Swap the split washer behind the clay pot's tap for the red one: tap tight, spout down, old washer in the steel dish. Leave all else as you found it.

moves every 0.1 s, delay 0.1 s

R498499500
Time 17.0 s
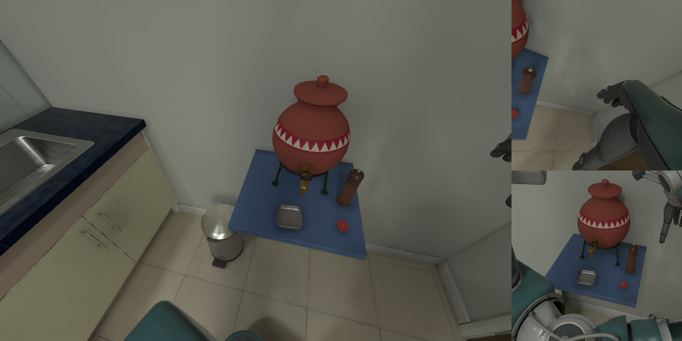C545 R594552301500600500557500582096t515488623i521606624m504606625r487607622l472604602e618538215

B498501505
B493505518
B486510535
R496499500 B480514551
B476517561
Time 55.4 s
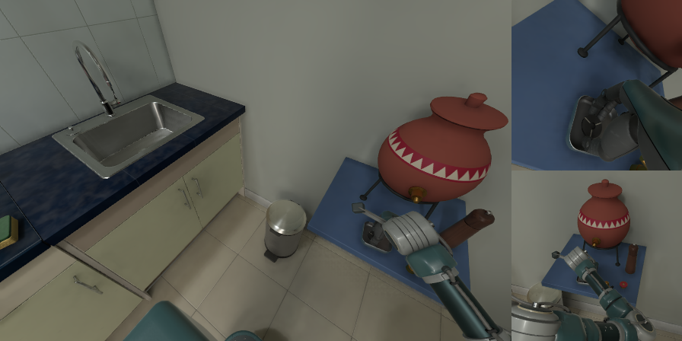C545 R592642323500600500563500577032t515522625i525569626m506568625r490543556l478541551e600607224

Rt500495500i500507500m500506500r500499501l500499501
Ri499508500m500507500r500498504
Rt500495499i499505499m500507500r500499503l501498505
Rt500494500m500507501r500499507l501499504
Ri500499500m501507501l501498504
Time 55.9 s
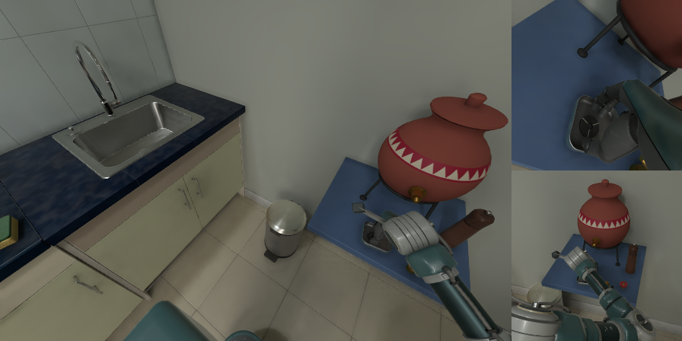C545 R592642323500600501563500577039t515521624i524577625m506572625r490541560l478540554e600607224

Rt500493500m501508501l500500504
R499499500t500493500r500500502
R499487499499502500500t500492501m500508501r500500502l501500502
R498474496499503500500t500493501l501500501
R496465484500504500500t500498500m499500500
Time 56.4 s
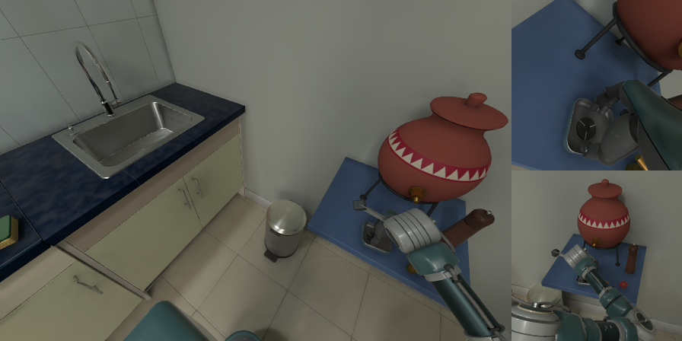C545 R592638322500600500565500576049t515514624i524576626m507580626r490540566l479539559e600607224

R496465470500505500500t500504500m500496500
R504472461500506500500t500505500m500495500
R514481459500506500500
R526489461499505500500e514483460
R535494466499505500500e513480459
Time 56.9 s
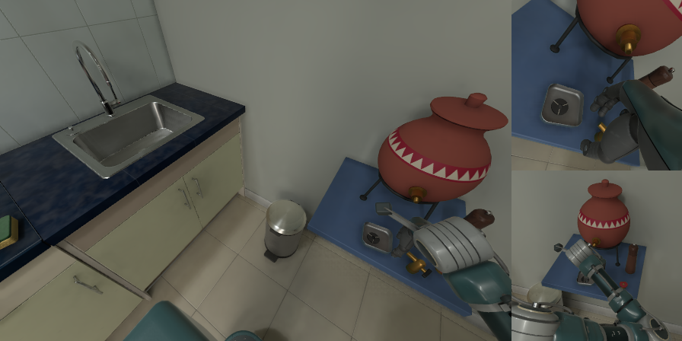C545 R596624305500600501572499570044t515517625i524576626m506576626r490540566l479539559e606602215

R541501472499505500500
R543506479500505500500
R544512490500506500500
R542517500500506500500
R535518507500505499500
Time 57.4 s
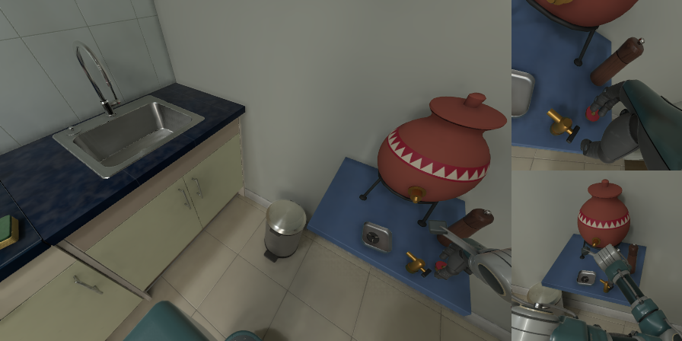C545 R619627295499600500578501562044t515517625i524576626m506576626r490540566l479539559e610594198

R526516509500503499500
R517512508500502499500
R511507505
R505503502500501499500
hold
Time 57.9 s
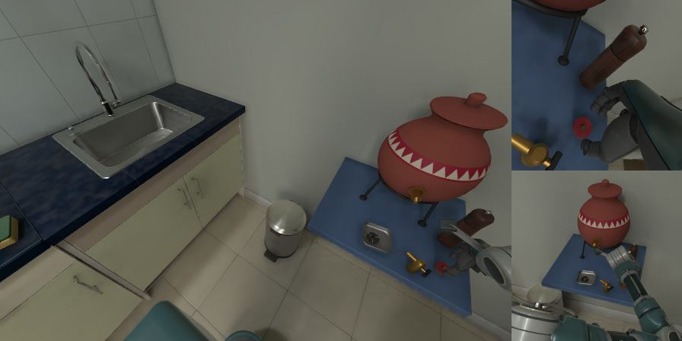C545 R630634299500600500581500559044t515517625i524576626m506576626r490540566l479539559e609596201

hold
hold
hold
R497508501
R496516503
R497517502
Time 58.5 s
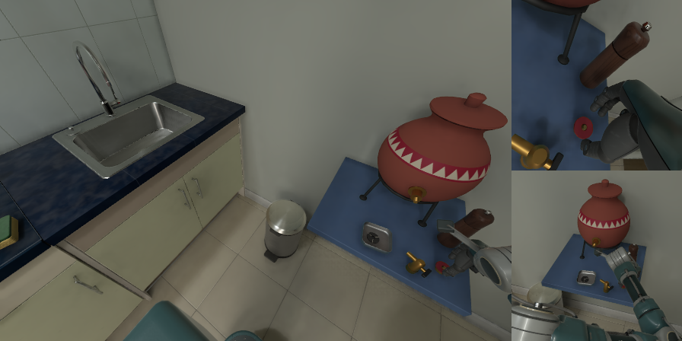C545 R630636299500600500581500558044t515517625i524576626m506576626r490540566l479539559e609597201

R499512500
R499506499
hold
hold
Rt500502500i500496500m500496500
Rt500505500i500494500m500494500
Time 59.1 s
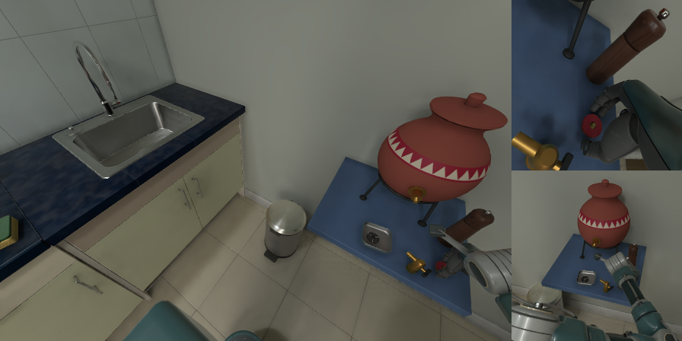C545 R630641299500600500581500558043t515517625i524576626m506576626r490540566l479539559e607599201

Ri500494500m500494500
Rt500505500i500493500m500494500
Rt500505500i500493500m500494500
Rt500502500i500498500m500494500
Ri500497499m500499499
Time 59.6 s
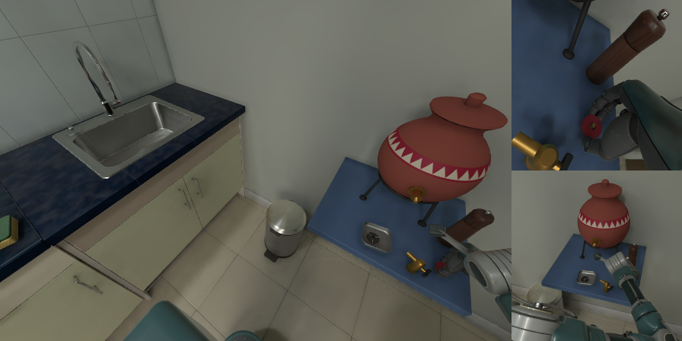C545 R630641299500600500581500558030t515522625i524567626m506567626r490540566l479539559e607599201

Rt500507498i499495498m500498498r500500499
Rt500512497i499493498m500496498r500500497l500500498
hold
Rt501510498r500500497l501500497
Rr500500497
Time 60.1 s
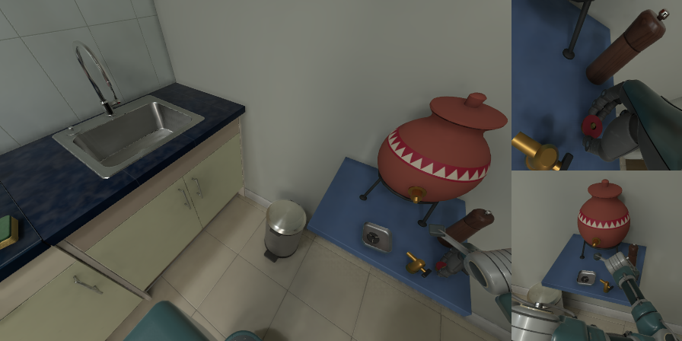C545 R630641299500600500581500558029t515523624i524567626m506567625r490540564l479539557e607599201

Rr500500497l501501498
Rr500500497l500500498
hold
R499498500r500501497l500500498
R499492500502500499500
R498484500504500498500
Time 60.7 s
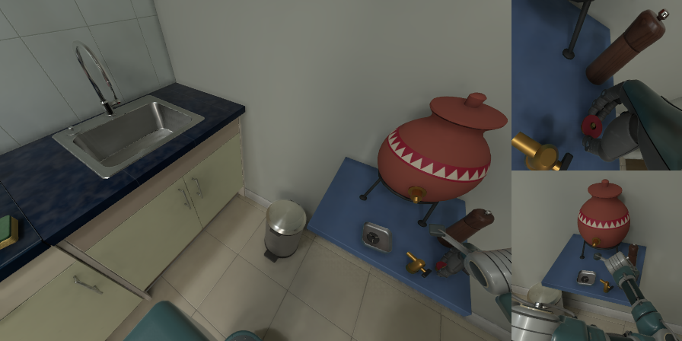C545 R630641299500600500581500558029t515523624i524567626m506567625r490541559l479539553e607599201

R497479498508501495500r500501498l500501498e503492487
R496476498513501492500
R493477498515501490500
R489478499516501490500r499501499l500501499
R485480500516500490500
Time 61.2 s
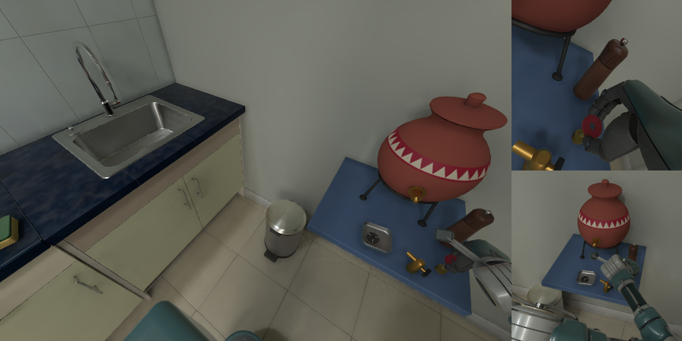C545 R628630300513597520581478555029t515523624i524567626m506567625r490542557l478541551e608596194

R483482500516500490500
R481484501515501490500
R480485501515501490500
R479487502516501490500
R478488501516501490500e487514492
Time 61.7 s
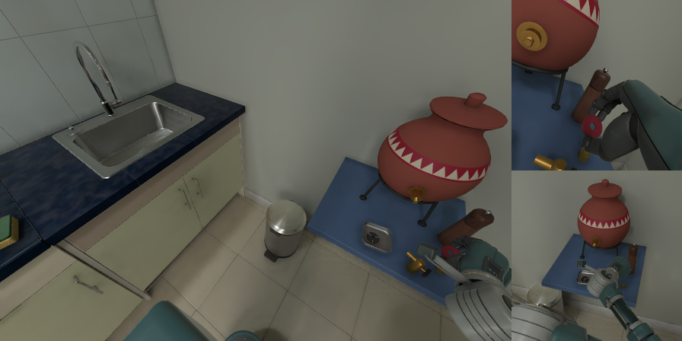C545 R620620301530583546575449543029t515523624i524567626m506567625r490542556l478541551e603600186

R478488502516500490500
R479488503516500490500
R479489504516501490500
R479489505516501489500
R480489507516501489500e482521506
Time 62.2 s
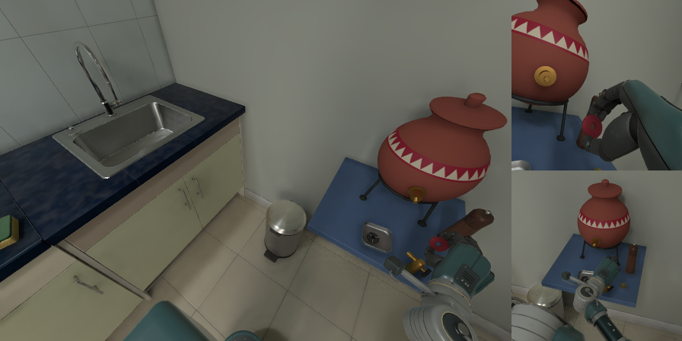C545 R610613303544560567564427523029t515523624i524567626m506567625r490542556l478541551e595610184

R481490509516501490500
R483490512516501490500
R486491515515501490500
R490492518515501489500
R492494520516501490500t502510499
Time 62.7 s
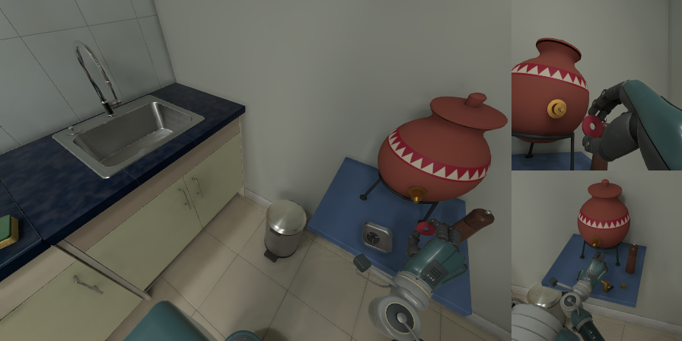C545 R602607310554529579549413499029t515523624i524567626m506567625r490542556l478541551e585621190

R494495521516500490500
R496495521514500491500
R497496516510500493500
R497497511506500496500
R498498505503500498500
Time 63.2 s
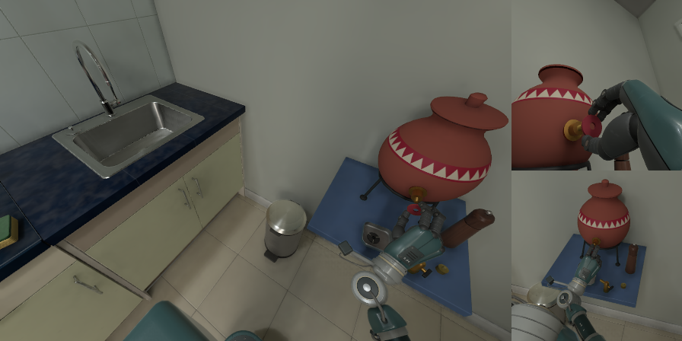C545 R600603320556501583535409477029t516523625i524567626m506566625r490542556l478541551e580627203

hold
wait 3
R499500500
R500500502
R502499504
R503499504
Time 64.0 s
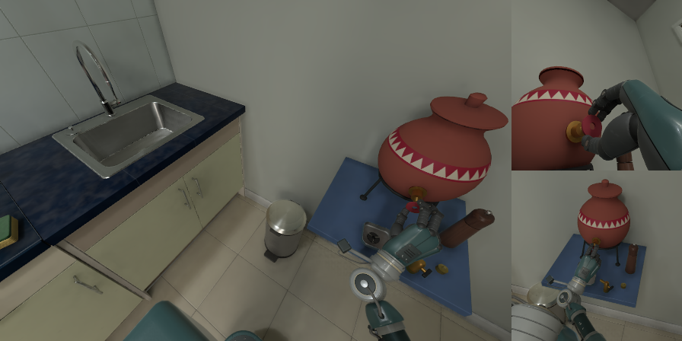C545 R600603321556499583535409475029t516523625i524567626m506566625r490542556l478541551e580627206

R502499504
R502499505
R502499505t500510498
R502499504
R502499504
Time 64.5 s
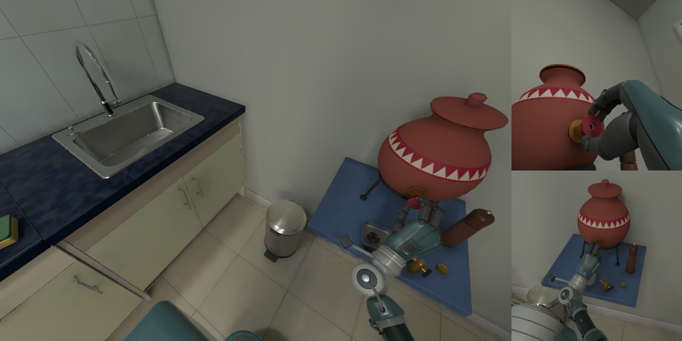C545 R602603324556499583535409475029t516523625i524567626m506566625r490542556l478541551e580627208

R502499505
R502500505
R502499504
R502499504
R502499504
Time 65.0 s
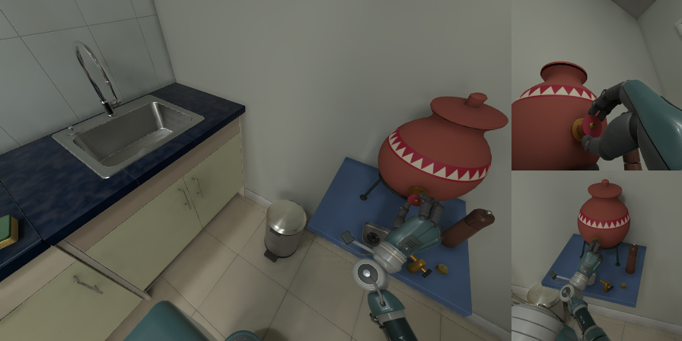C545 R604603326556499583535410475029t516523625i524567626m506566625r490542556l478541551e580627210

hold
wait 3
R499500500t500509498i499495499
Rt500504499i499498499m500498499
Rt500499500i500501500m500501500
hold
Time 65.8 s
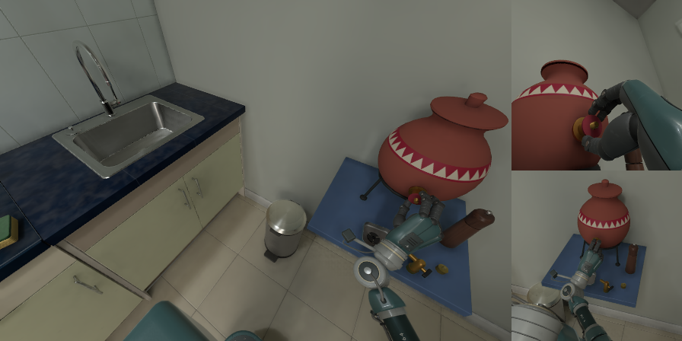C545 R605603327556499583535409475029t515522625i524567626m506566625r490542556l478541551e581627211

Rt500499500i500502500m500502500
Rt500498500i500502500m500503500
Rt500496500i500504500m500504500
Rt500492500i500509500m500510500r500500503l500500503
Rt500495500r500499504l500499503
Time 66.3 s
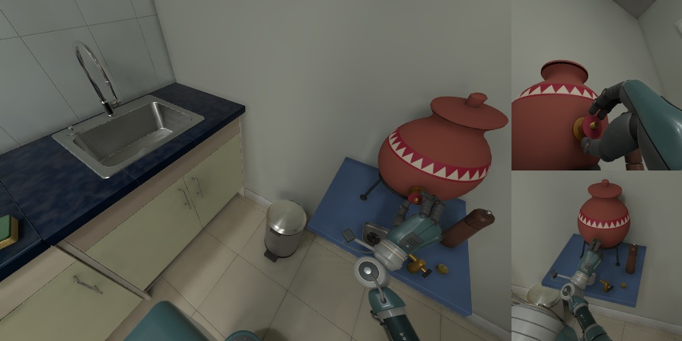C545 R605603327556499583535409475036t515519625i524570626m506570625r490542556l478541551e581627211

Rr500498507l501498506
Rr500499504l500499503
Rr500501504l500500502
Rt500501500r500500502l500500502
R496499496r500500502
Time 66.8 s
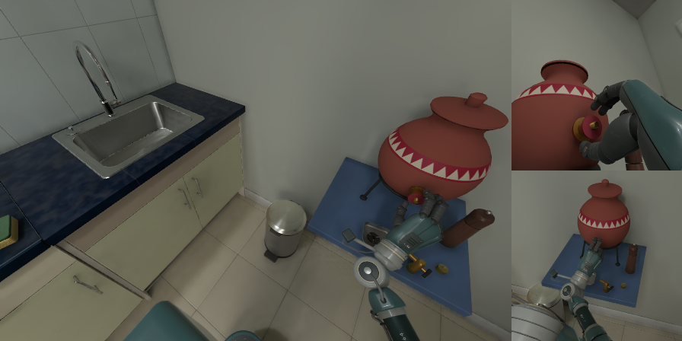C545 R605603327556499583535409475049t515514625i524578626m506579625r490541563l478540556e581627211

R493499492
R491499488496501503500r500499501l501500501e501499487
R489498485491501506500r500499501l501500501e500499481
R488496483487500509500
R488496482485500511500r500500501
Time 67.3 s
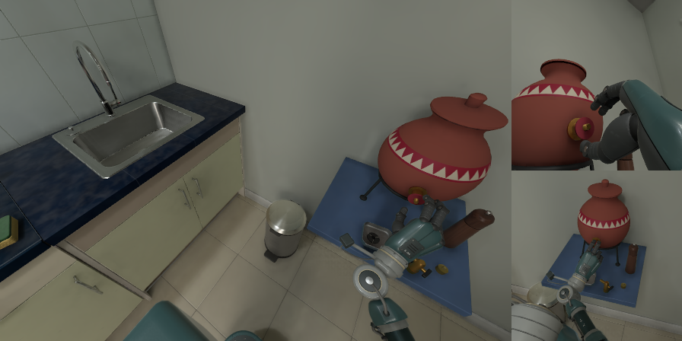C545 R601603322557510582540410483048t515515625i524578626m506579625r490540565l479540559e580627206

R490497482484501511500l500500501
R492499482484501511500
R496501482484500511500e506495487
R501502482484500512500e511492489
R505504484484501512500e512490493
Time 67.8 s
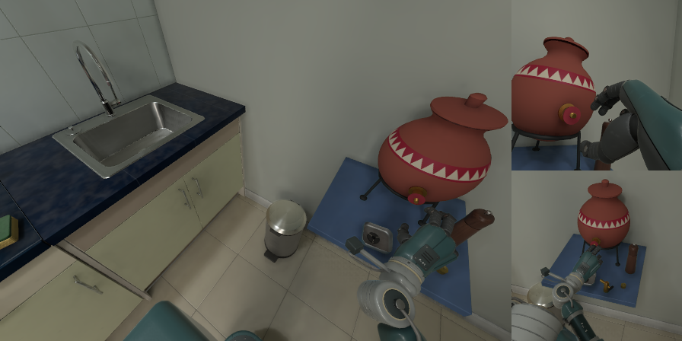C545 R598604312551545573558419509048t515515625i524578626m506579625r490540566l478539560e580626197

R507506485484501511500e513489495
R510507487484500511500
R512507488484500512500
R512507489484501512500
R511509490484501512500
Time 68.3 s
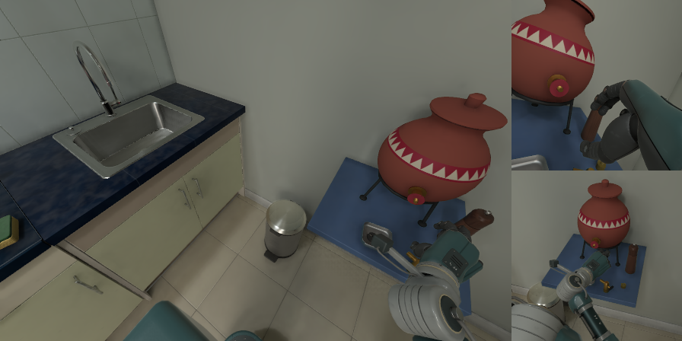C545 R602609304538574555574440530048t515515625i524578626m506579625r490540566l478539560e587621195

R511511492484500511500
R511513493483500512500
R510514495483501512500e513490512
R508516498484501511500e511492515
R506518501484500511500
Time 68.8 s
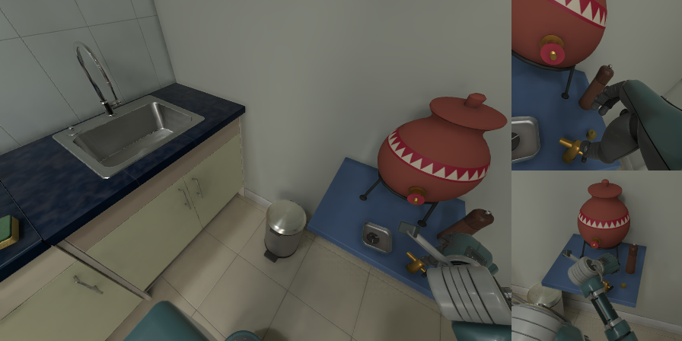C545 R608617299521593529584468543048t515515625i524578626m506579625r490540566l478539560e594616199

R504519504484500512500
R503518505485501511500
R502517505486501510500
R501511503490500507500
R500504501
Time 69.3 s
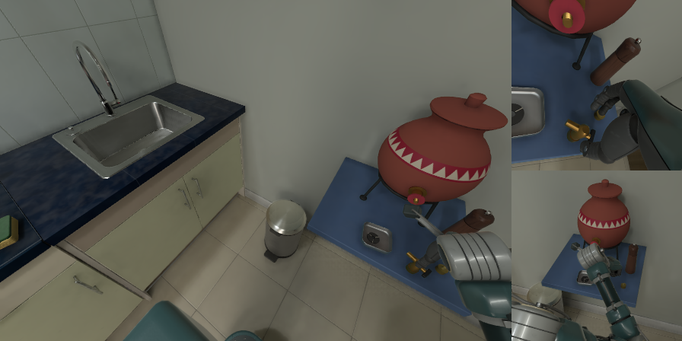C545 R610627300501600502588498547048t515515625i524578626m506579625r490540566l478539560e596615211

hold
hold
R499514500t500502500i500498500m500499500
R499528499500499500500t500506500i500495500m500495500
R499529499i500495500
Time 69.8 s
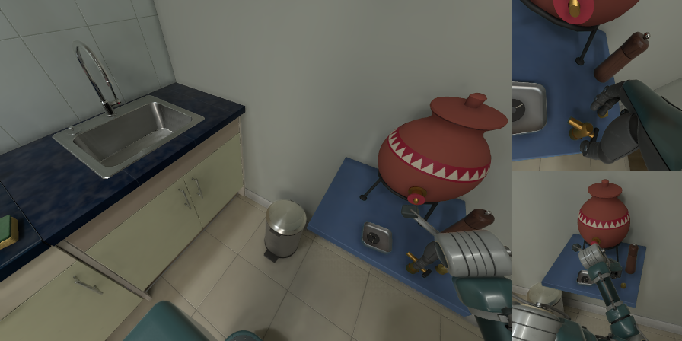C545 R610632300500600500588500548047t515516625i524577626m506578625r490540566l478539560e595615212

R499519499t500506499i500494500m500495500
R498509500t500506499i500494500m500495500
R498503500i500494500m500495500
R499500500t500503500i500494500m500495500
Rt500503500i500494500m500495500
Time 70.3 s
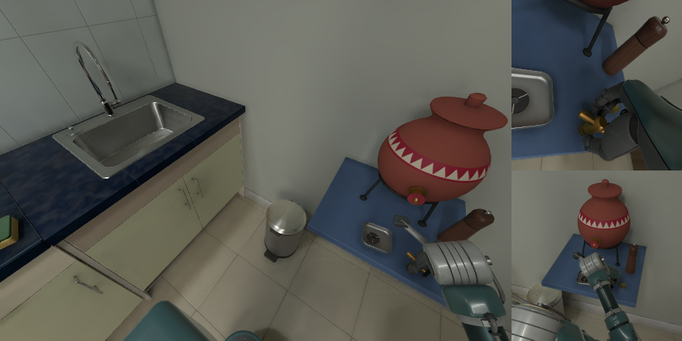C545 R610639300500600500587500548029t515525624i524568626m506570625r490540566l478539560e593617208

Rt500503500i500494500m500495500
Rt499504500i499494500m500495500
Ri499494500m500495500
Rt500501500i500494500m500495500
Rt500499500i500499500m500495500
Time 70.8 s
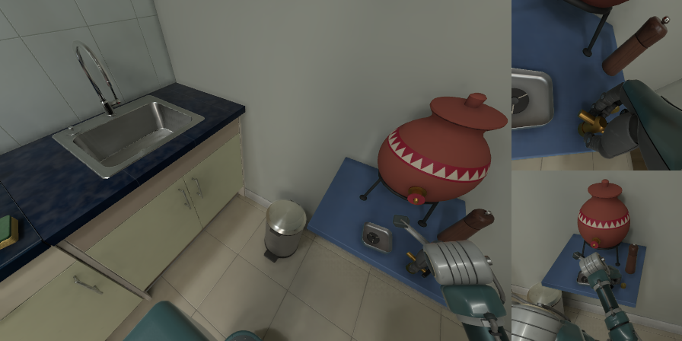C545 R610639300500600500587500548018t515528624i524560626m506562625r490540566l478539560e593617208

Rm500495500
Rm500494500
Rt500506499i499495499m500498499
Rt501513497i499492498m500497498r500500497l501500498
Rt501518495i499491497m500496496
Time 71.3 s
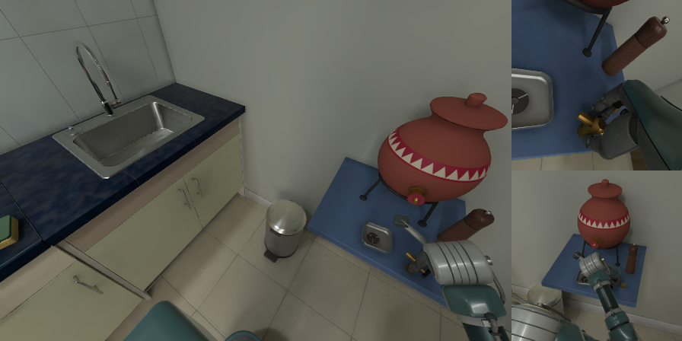C545 R610639300500600500587500548017t515526625i524558626m506557626r490540566l478539560e593617208

R499498499t501515496i499493497m500496497r500500497l501500497
R498491498502499497500t501513497m500495498r500500497
R496482497505498494500m499494498r500500497l500500498
R495479496509497491500t502512497r500500497l500500498
R495479496512497488500t503513497m499494497r500500497l500500498e503496479
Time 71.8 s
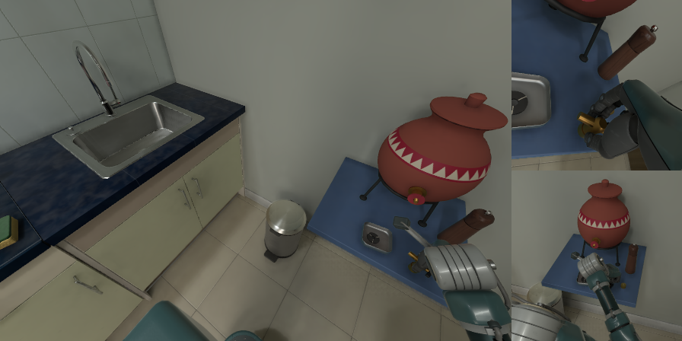C545 R609634299505600505586493550014t514528624i524557625m506558625r490540561l479540556e593617206

R494480497512497487500t503515496i498492498m500493497l500501498e502496478
R492481498512496487500t503517495i498491497r500501497l500501498
R491482499512496487500t502518495m500493497l500501498
R490483500513496487500r500501498l500501498
R489484501513496487500r500501498l500501498
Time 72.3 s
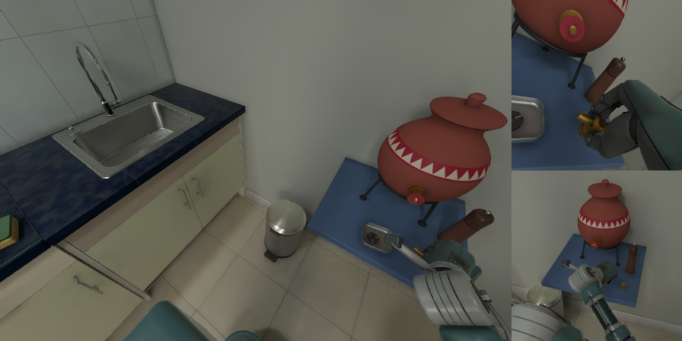C545 R607624299527592529578462550014t515529624i524557626m506558625r490541558l478541552e593616196

R488485502512496487500
R487485503512496487500
R487485504513496487500r499502499e493503489
R487486504513497487500e493503490
R487488504513497487500
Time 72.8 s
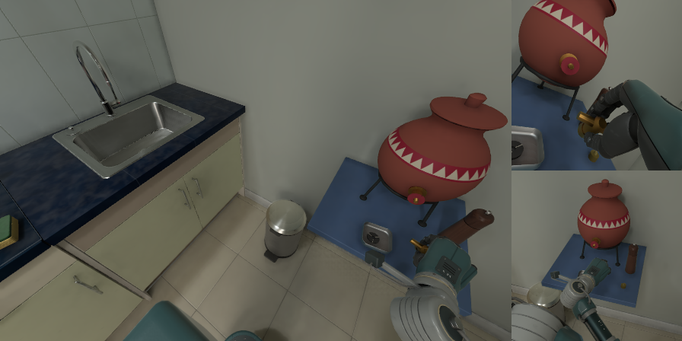C545 R602616302544574551562434543014t515529624i524557626m506558625r490543556l478542551e589618189

R487488505513496487500
R487488505512496486500
R488487506512496486500
R488488507512496487500
R490488508513496487500e497503502
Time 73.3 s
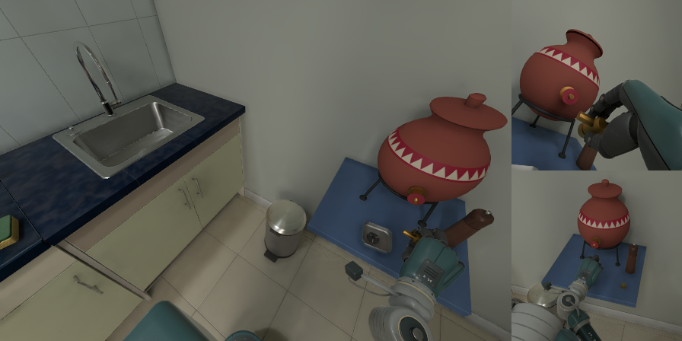C545 R596608305555548568540413528014t515529624i524557626m506558625r489543555l478542551e584621186

R492489509513496487500
R495491512513496487500
R499493514512497487500
R504497515512497487500
R508500515512496488500
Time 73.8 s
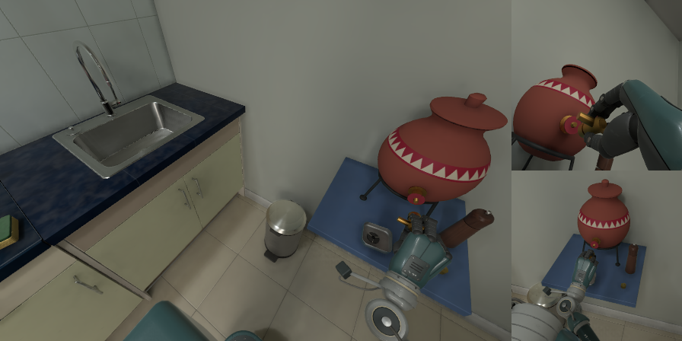C545 R594603312558517580517402508014t515529624i524557626m506558625r489543555l478542551e583623190

R507500512509497490500
R505499509505498494500
R502499504502499497500
R500500501501499499500
hold
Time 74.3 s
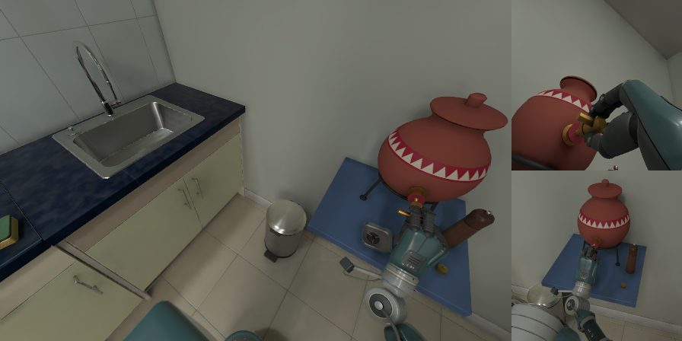C545 R597602317556500583505400497014t515529624i524557626m506558625r489543555l478542551e585623196

Rt504518495
hold
R500499502501500502500
R501499504503500504500
R502499505503499504500
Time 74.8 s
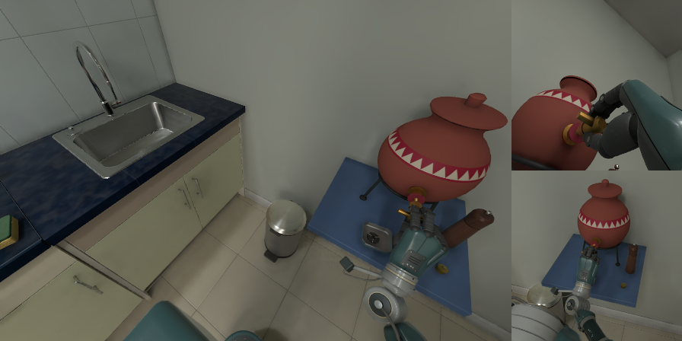C545 R598602317555500583507400496014t516528624i524557626m506558625r489543555l478542551e585623196

R502499504502499503500
R502499504
R502500504
R502500505
R502499505
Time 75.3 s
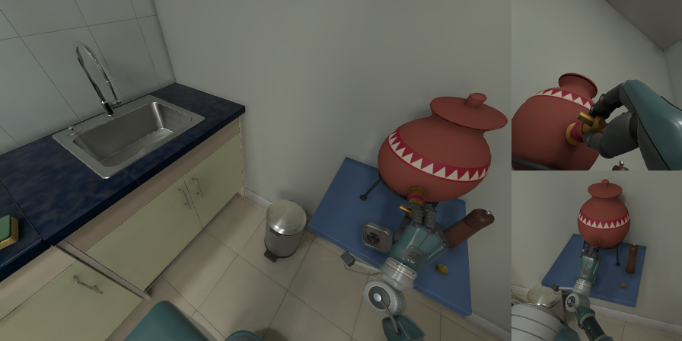C545 R599602320554500584510401493014t516528624i524557626m506557625r489543555l478542551e585623199

R502498505
R502499504
R498499499
R498499499t502518495i498491497m500495498
hold
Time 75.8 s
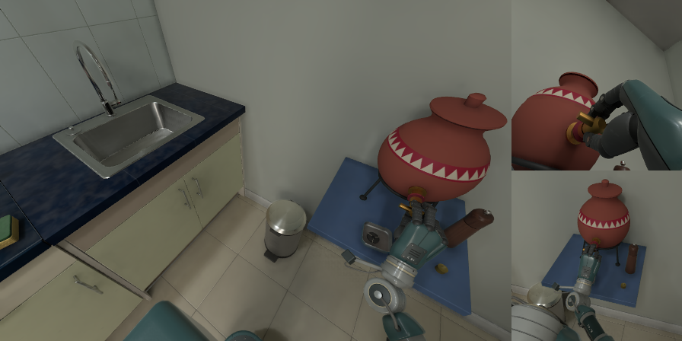C545 R600602321554500584510401493014t516528625i524556626m506557625r489543555l478542551e585624200

hold
hold
hold
R499499500509501513500
R499499501517501526500
R499498501521501531500
